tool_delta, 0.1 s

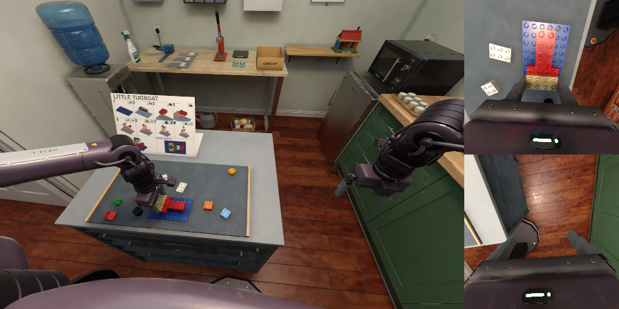R 391 465 247, 0 100 0, 99 0 -16, 110. L -283 605 294, 0 100 0, -10 0 -99, 63. Base. Camera 671, 0 75 67, 100 0 0

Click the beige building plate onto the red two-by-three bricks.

R500500500 L500500501499501500512 B500500500
